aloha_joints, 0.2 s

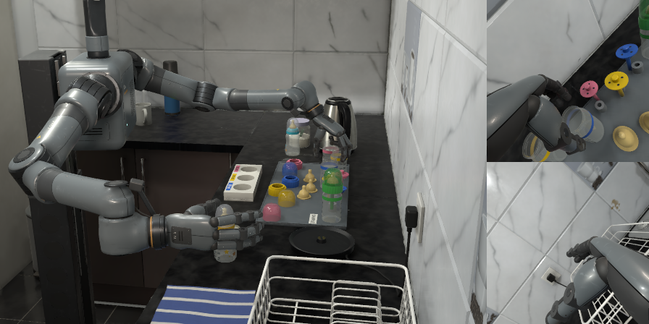R joints -28 63 44 71 149 -48 8, 434 -700 265, 75 66 1, 66 -75 0, 96, tips 17 -13 122, 29 106 123, 6 107 125, -18 107 121. L joints 58 28 -43 66 49 -62 15, 751 91 119, 0 0 -100, -91 42 0, 71, tips 17 -3 124, 28 -91 124, 6 -90 125, -13 -40 67. Torso joints 720. Base. Camera 427 -1777 727, 2 95 -32, 100 -3 -1
[1.021, 0.485, -0.756, 1.159, 0.852, -1.074, 0.256, 0.74, 0.017, -0.003, 0.124, 0.028, -0.091, 0.124, 0.006, -0.090, 0.125, -0.013, -0.040, 0.067, -0.492, 1.100, 0.770, 1.247, 2.605, -0.841, 0.146, 1.00, 0.017, -0.013, 0.122, 0.029, 0.106, 0.123, 0.006, 0.107, 0.125, -0.018, 0.107, 0.121, 0.720, 0.000, 0.000, 0.000]

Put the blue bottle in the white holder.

[0.997, 0.469, -0.768, 1.138, 0.836, -1.037, 0.253, 0.75, 0.017, -0.002, 0.124, 0.027, -0.091, 0.124, 0.006, -0.091, 0.125, -0.013, -0.040, 0.066, -0.492, 1.100, 0.770, 1.247, 2.605, -0.841, 0.146, 1.00, 0.017, -0.013, 0.122, 0.029, 0.106, 0.124, 0.006, 0.107, 0.125, -0.018, 0.107, 0.121, 0.720, 0.000, 0.000, 0.000]
